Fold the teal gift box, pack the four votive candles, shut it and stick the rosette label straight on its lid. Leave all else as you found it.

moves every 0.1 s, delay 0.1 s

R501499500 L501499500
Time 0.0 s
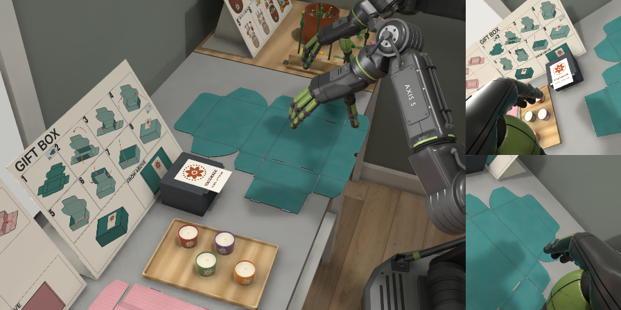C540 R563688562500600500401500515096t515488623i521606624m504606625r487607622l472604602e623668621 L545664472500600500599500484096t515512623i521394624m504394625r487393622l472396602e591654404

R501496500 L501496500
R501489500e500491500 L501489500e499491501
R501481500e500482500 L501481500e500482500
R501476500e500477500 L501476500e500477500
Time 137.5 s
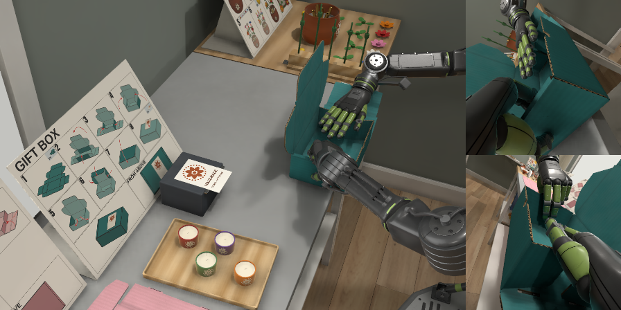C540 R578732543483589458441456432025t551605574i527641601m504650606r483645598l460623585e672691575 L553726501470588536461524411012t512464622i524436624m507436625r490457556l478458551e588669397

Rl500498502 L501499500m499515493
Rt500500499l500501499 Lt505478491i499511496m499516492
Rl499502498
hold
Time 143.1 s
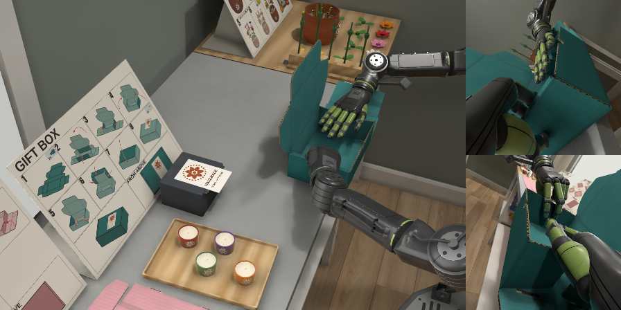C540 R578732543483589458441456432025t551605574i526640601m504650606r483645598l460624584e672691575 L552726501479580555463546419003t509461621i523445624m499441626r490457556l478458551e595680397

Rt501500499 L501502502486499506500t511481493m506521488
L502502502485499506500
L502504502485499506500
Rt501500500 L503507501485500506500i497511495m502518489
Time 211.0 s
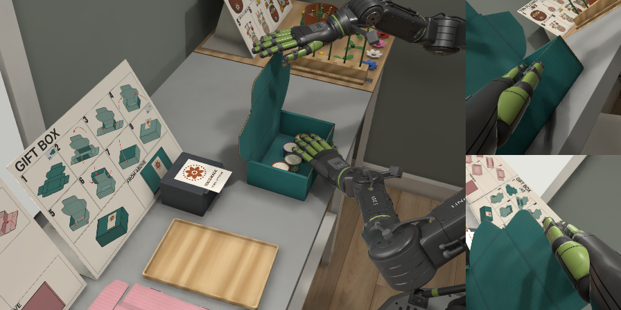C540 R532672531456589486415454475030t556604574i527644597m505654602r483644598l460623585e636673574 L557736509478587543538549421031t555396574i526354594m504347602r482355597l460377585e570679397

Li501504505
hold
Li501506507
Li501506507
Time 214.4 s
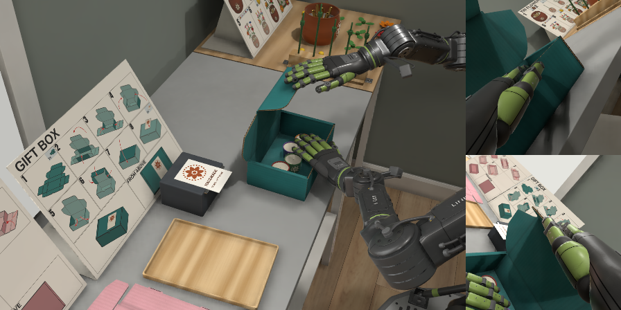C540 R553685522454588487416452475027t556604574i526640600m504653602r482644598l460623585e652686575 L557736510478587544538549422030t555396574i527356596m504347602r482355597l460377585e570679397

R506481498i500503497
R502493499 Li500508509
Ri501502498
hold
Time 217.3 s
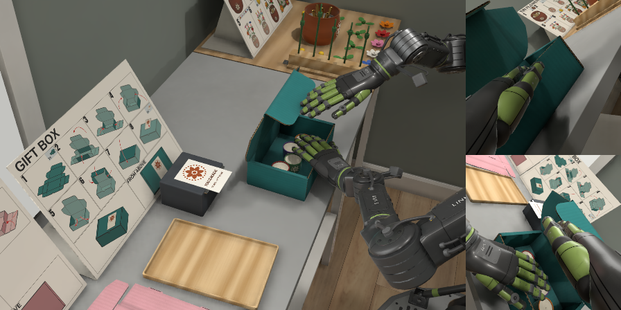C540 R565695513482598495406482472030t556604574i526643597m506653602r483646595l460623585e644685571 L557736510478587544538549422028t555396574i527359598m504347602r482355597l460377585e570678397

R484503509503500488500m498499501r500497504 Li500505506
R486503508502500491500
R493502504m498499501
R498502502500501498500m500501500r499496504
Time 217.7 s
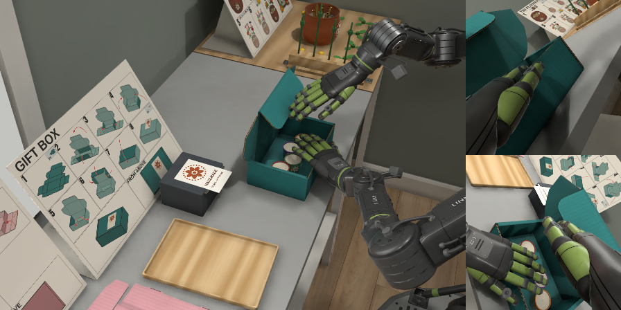C540 R560695516498600500404498472029t556604574i526643597m504653602r484646596l460623585e636680569 L557736510478587544538549422030t555396574i527356596m504347602r482355597l460377585e570678397

hold
Rr498497504
Rm500501499r498497504
R507499499m500502498r498497503
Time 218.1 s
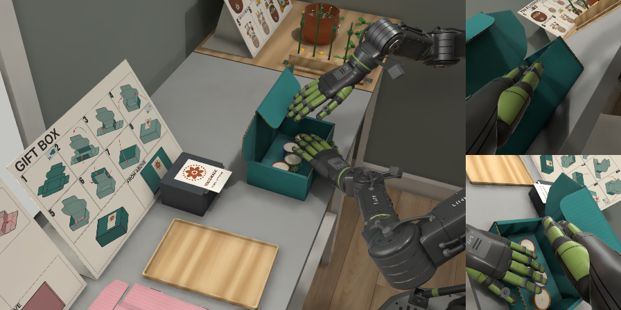C540 R559696516499600500404499472030t556604574i526643597m504654602r484645597l460623585e635679569 L557736510478587544538549422030t555396574i527356596m504347602r482355597l460377585e570678397

R522494495r497498502 Li501507508
R533487494r498498502
R536477496r500502498e507493512 Li501508509
R530467502
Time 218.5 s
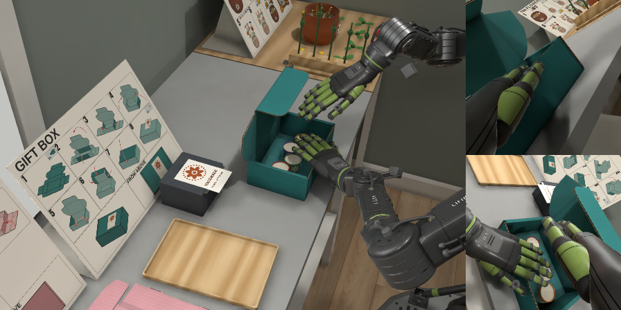C540 R566694515499600500404499472030t556604574i526643597m504654601r481643600l460623585e638680571 L557736510478587544538549422030t555396574i527356596m504347602r482355597l460377585e570678397

R519457509
R508454516497501498500r501501499
R498458522492503496500
R492468525488506495500
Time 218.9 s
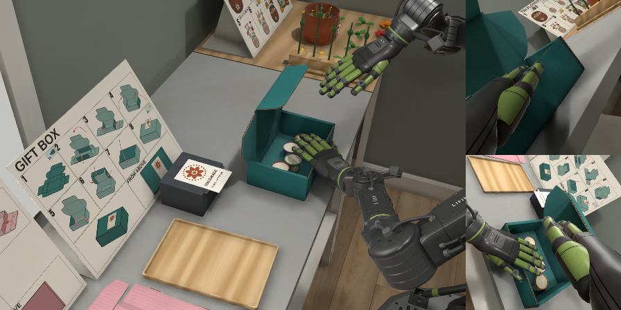C540 R577679516499600499404499472030t556604574i526643597m504654601r482644598l460623585e637672576 L557735510478587544538549422030t555396574i527356596m504347602r482355597l460377585e570679397

R490481524486507494500
R489492521485508494500
R488496520484508493500
R488498519484508493500
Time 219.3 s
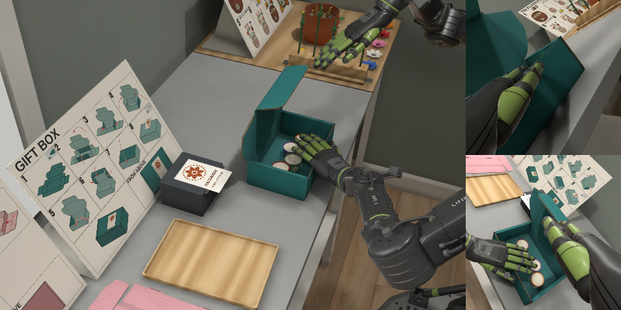C540 R575667526506598481402503480030t556604574i526643597m504654601r482645598l460623585e639669578 L557735510478587544538549422030t555396574i527356596m504347602r482355597l460377585e570679397

R488498519484508494500
R488498519484509494500
R489498518484509494500
R489498518484508494500 Li500508508
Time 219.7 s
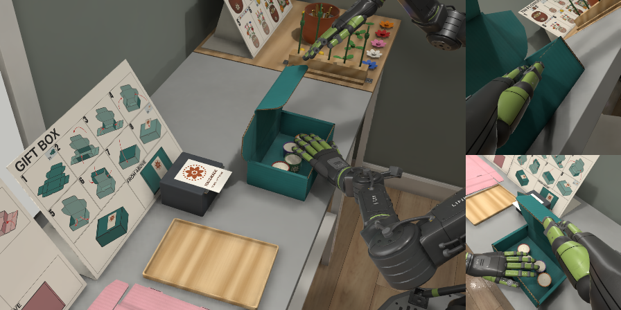C540 R569665534512588454401510492030t556604574i526643597m504654601r482645598l460623585e641671579 L557735510478587544538550422030t555396574i527356596m504347602r482355597l460377585e570679397

R489499518485508493500
R489499518485508493500 Li500508508
R489499518485508494500 Li501507507
R489499518485508494500 Li501506506
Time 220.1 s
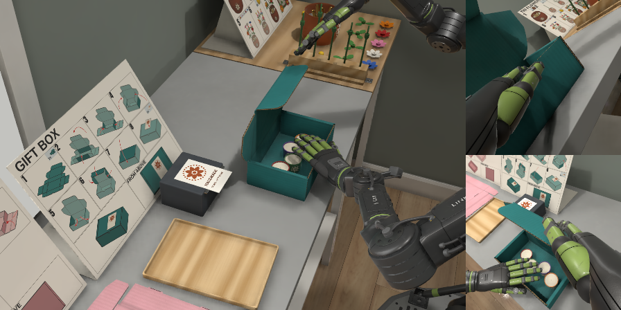C540 R564664541514572432402519501030t556604574i526643597m504654601r482645598l460623585e641672578 L557736510478587544538549422029t555396574i526359599m504347602r482355597l460377585e570679397

R489498517484508494500
R489498517484508494500 Li501505505
R489499517484508493500 Li501504505
R489500517484509493500
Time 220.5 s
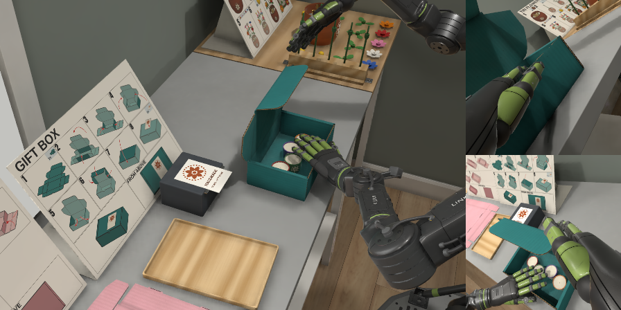C540 R560662549511553416404529506030t556604574i526643597m504654601r482645598l460623585e640673577 L557736510478587544538549421028t555396574i527359599m504347602r482355597l460377585e570678397

R488502516485508493500
R485509512486507494500
R481518506488506495500
R479527499492505497500
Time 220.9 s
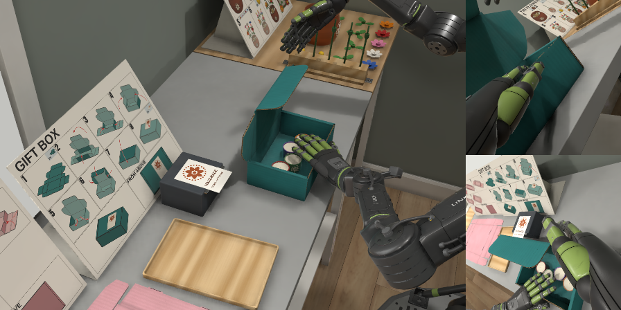C540 R555662555506533406408539508030t556604574i526643597m504654601r482645598l460623585e638673576 L557736510478587544538549422029t555396574i527357597m504347602r482355597l460377585e570678397

R480531492 Li500506507
R485525491
R493511495
hold
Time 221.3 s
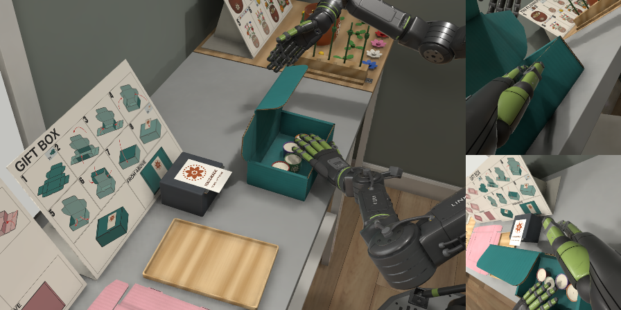C540 R545674553501523403410543509030t556604574i526643597m504654601r482645598l460623585e634676571 L557736510478587544538549422030t555396574i527356596m504347602r482355597l460377585e570678397

R500500501
hold
Li501508508
R496507497
R488520492 Li501507508
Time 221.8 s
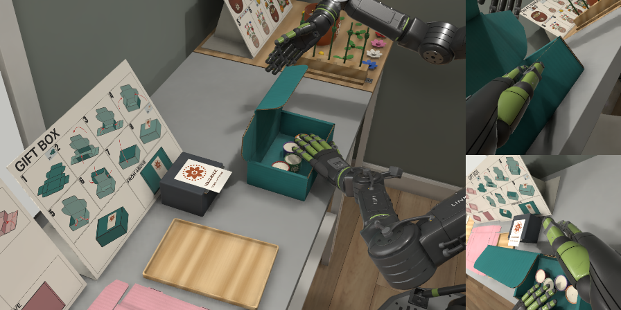C540 R545675553501523403410543509030t556604574i526643597m504654601r482645598l460623585e634676571 L557736510478587544538549422029t555396574i527357597m504347602r482355597l460377585e570679397

R492524486
R508514482
R520505481500501499500 Li500507508
R524500480501503498500
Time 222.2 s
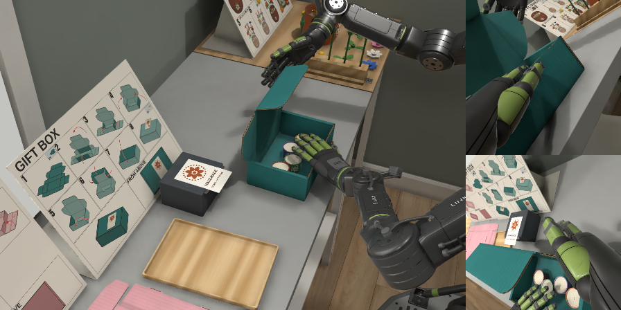C540 R542683548501523403410543509030t556604574i526643597m504654601r482645598l460623585e635681568 L557736510478587544538549422030t555396574i527356596m504347602r482355597l460377585e570678397

R518500478502507496500
R509500478502513494500l501499501
R501501481502516492500
R496501484501517492500l500497504
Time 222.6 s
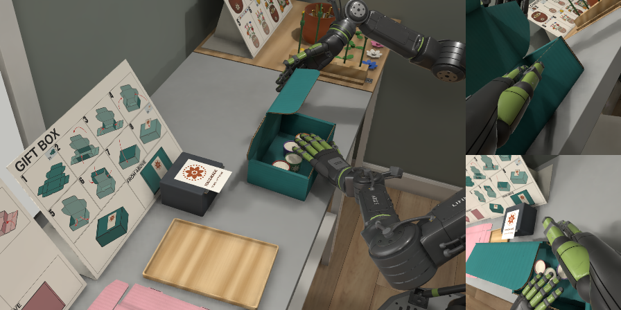C540 R551683539491527404415548521030t556604574i526643597m504654601r482645598l461625582e646689568 L557736510478587544538550422030t555396574i526356596m504347602r482355597l460377585e570679397

R493501487500517492500 Li501508508
R491502489500518492500l499496504
R490502490500518492500r498499501l498496504 Li501507508
R490501491499518493500l498496505 Li501507507
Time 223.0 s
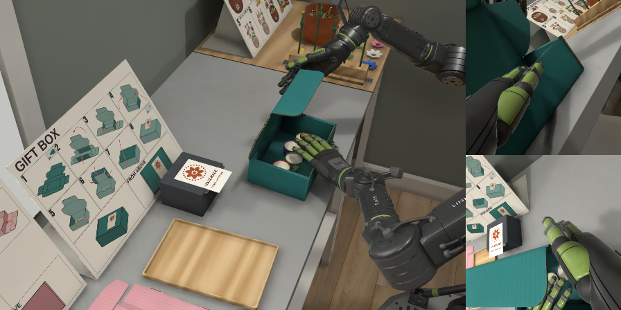C540 R547683534470531410429555543030t556604574i526643597m504654601r484646596l461625583e648691567 L557736510477587544538550422029t555396574i527358598m504347602r482355597l460377585e570679397

R489501492499519493500r498498501 Li501506507
R489502493498519494500r498499501l499496505
R488501495498519495500r498498502l498497503
R488501495498519495500 Li500507508
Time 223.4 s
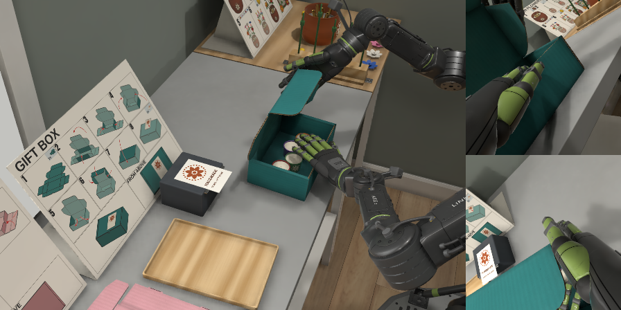C540 R542684532450534420448562559030t556604574i526643597m504654601r482646596l460623586e645693563 L557736510478587544538550422030t555396574i527356596m504347602r482355597l460377585e570679397

R487500496498519495500t499501500l499499501 Li500507508
R487500496498519496500r500499501l499498502e484499486
R487501495498519496500l500498502 Li501508509
R486501495497519496500t499500501r501500500 Li501509509
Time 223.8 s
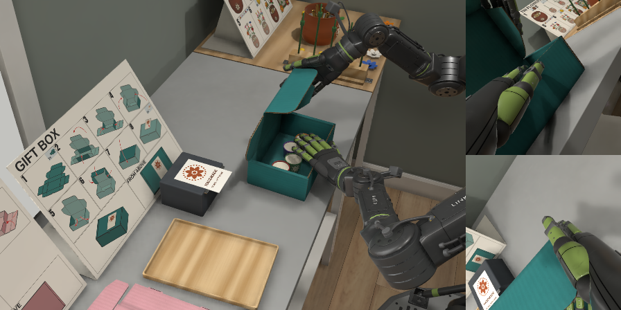C540 R537684531432536436470566569029t556604574i526643597m504654601r481644598l459623586e639693558 L557736510478587544538550422030t555396574i527355596m504347602r482355597l460377585e570679397

R488501496498515497500t500499501e486495490
R494500496499507499500t500499502l500498501e493495498
R502500502500498500500t499499502e503499506 Li501507507
R512500512500490501500t497500502e515501517 Li501505506
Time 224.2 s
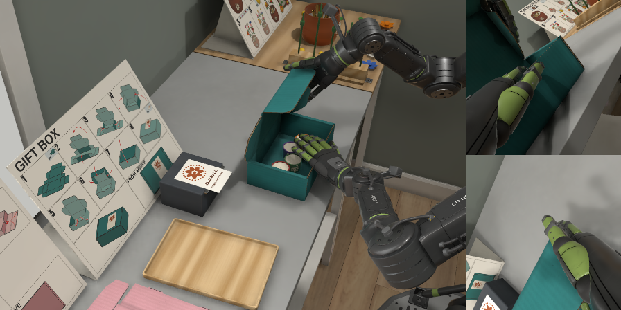C540 R533685531421537451487569572030t557604573i526643597m504654601r482644598l460622586e635692554 L557736510478587544538549422028t555396574i527359599m504347602r482355597l460377585e570678397

R519499522501485501500t497500502l500499500 Li501505505
R522498528501484502500t499500500 Li501505506
R522497529500483502500l500501500
R521497527501483502500t501500499l500502499
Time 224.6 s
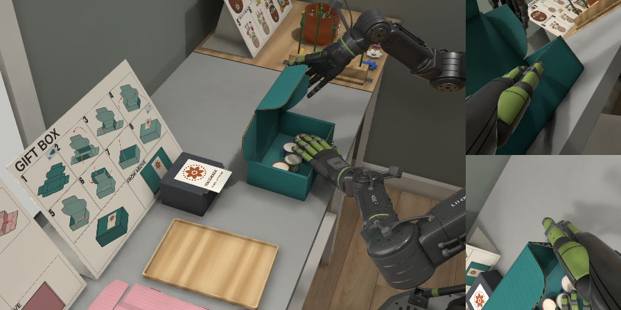C540 R540684538431536437472567569030t555604575i526643597m504654601r482644598l460620587e643692563 L557736510478587544538549421029t555396574i527358598m504347602r482355597l460377585e570678397

R516498521501487502500l500502499 Li500507507
R508499510
hold
hold
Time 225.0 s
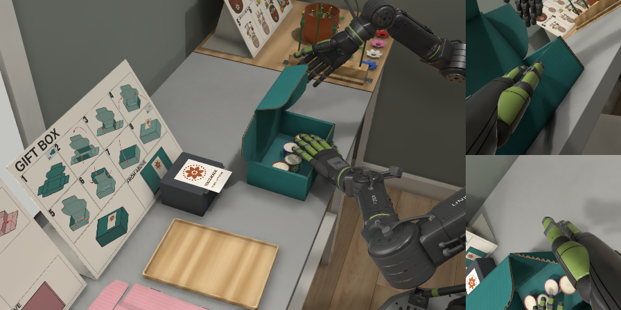C540 R548683546442535426458565564030t556604574i526643597m504654601r482644598l460623585e651690570 L557736510478587544538549422029t555396574i527358598m504347602r482355597l460377585e570678397

hold
Li501504506
R503500499500499500500 L503514497
R520498494500495503500 L504502497497498496500
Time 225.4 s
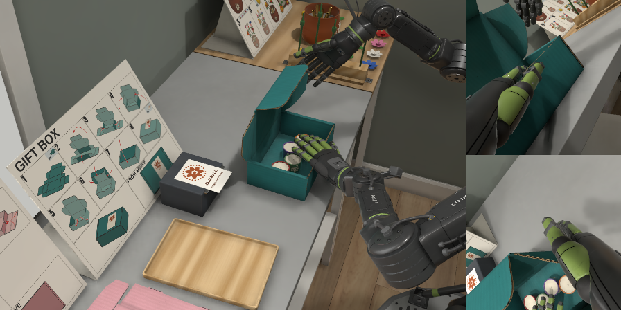C540 R548683546442535426458565564030t556604574i526643597m504654601r482644598l460623585e651690570 L557736510478587544538549421030t555396574i527356596m504347602r482355597l460377585e570678397

R539497489501491506500 L505489497496496494500
R549496487501489508500 L506478498495493492500i500509510
R550496485502488508500 L508470498494491489500i500503502
R542499484505488508500 L508469495494491486500i500496495e485470506
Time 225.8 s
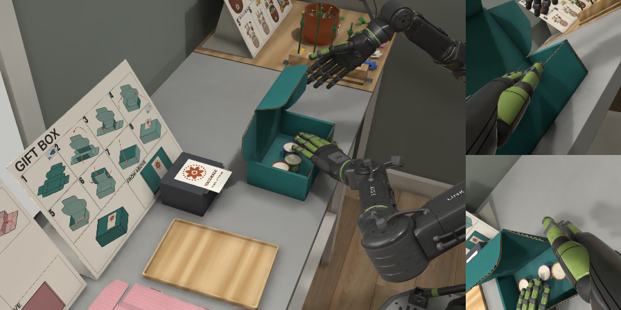C540 R562682542448532421447560559030t556604574i526643597m504654601r482644598l460623585e665693573 L558731509483591539546542422027t555396574i527362604m504347602r482355597l460377585e567673398

R531503485508488508500 L504473492496492485500i500493492e488471500
R517508487510488508500 L497477489500495483500e493474490
R506511488512489508500 L494481486503497482500i500495494e497476483
R499513488514491507500 L492481484504498482500
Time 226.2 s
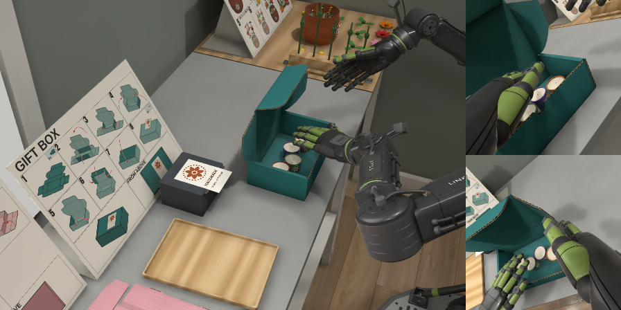C540 R575683537457535417432548555030t556604574i526643597m504654601r482644598l460623585e679694574 L561721507497595532561527426027t555396574i527361602m504347602r482355597l460377585e562662397

R496513489515492507500 L493482484504498482500
R495513489515492507500 L493482485504498482500
R494513490515492507500 L494482485504498482500
R494513491515492506500 L493482486504498482500
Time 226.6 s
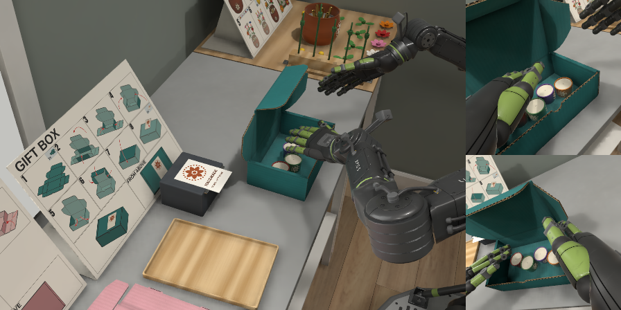C540 R574691532464550421419526553030t556604574i526643597m504654601r482644598l460623585e679695573 L558712499524589538570511429028t555396574i527360601m504347602r482355597l460377585e562651389

R494513491514492506500 L494484487504498482500e499464495
R495512491513493506500 L494485488504498484500e500471495
R496511492512494505500 L494486489503498487500e504492491
R496510492511494505500 L495488488503498487500e507508486
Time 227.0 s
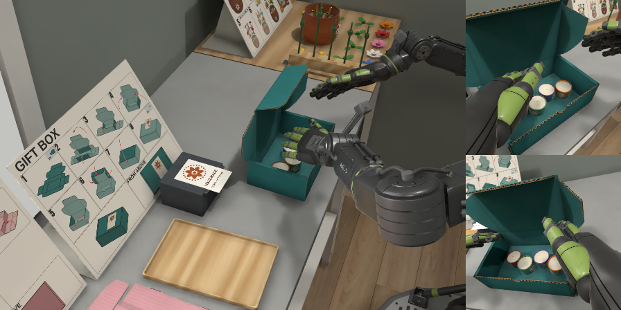C540 R571697528467563430412507547030t556604574i526643597m504654601r482644598l460623585e677696572 L555705494545578543572497431028t555396574i527360601m504347602r482355597l460377585e562638385

R495511492512493506500 L496487487503498484500e509517484
R494513490514492507500 L495485486504498482500e509516485
R494514490515492507500 L495483485504499482500e508513488
R494514490515492507500 L495483486504499482500
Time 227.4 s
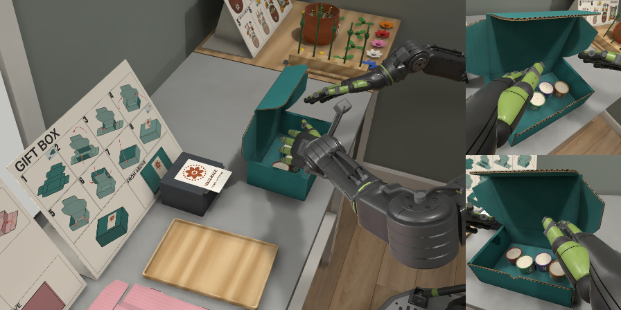C540 R569703525468573439408491537030t556604574i526643597m504654601r482644598l460623585e675697571 L553699488560564548572483433028t555396574i527360601m504347602r482355597l460377585e566643379

R494514490515492507500 L495483486504498482500
R494515490515492507500 L493484485504498482500
R495514490514492507500 L489484484504498482500
R495514490514491507500 L483485484504497483500
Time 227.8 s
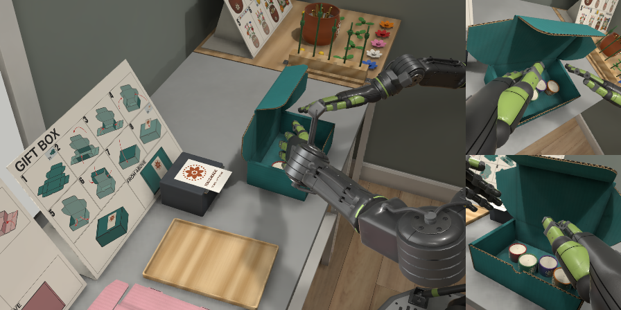C540 R565710521466582454406474522030t556604574i526643597m504654601r482644598l460623585e672698569 L550691482573543553567467434028t555396574i527360601m504347602r482355597l460377585e569646375

R495515490515491507500 L471487484503496487500e498509505
R495515490515491507500 L458489485502496491500e495514512
R494515490514492507500 L451493487501496495500e492516519
R494515491514492507500 L452497493500496498500e488512526
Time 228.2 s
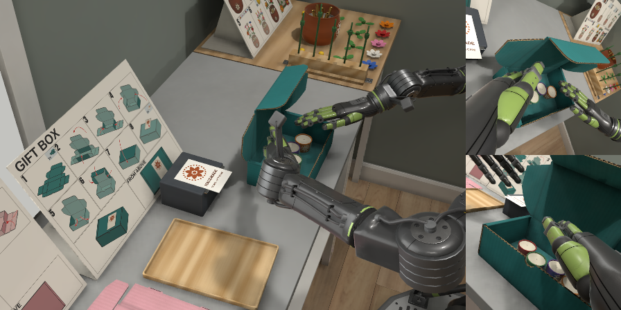C540 R562717517463587468408461502030t556604574i526643597m504654601r482644598l460623585e670699567 L537685475577525559563457435028t555396574i527360601m504347602r482355597l460377585e568650376

R495514491515491507500 L460499508500496500500
R496515491514492506500 L470500524
R498518493510493505500 L482501537e487508541
R499520495507495504500 L492501539e491508536
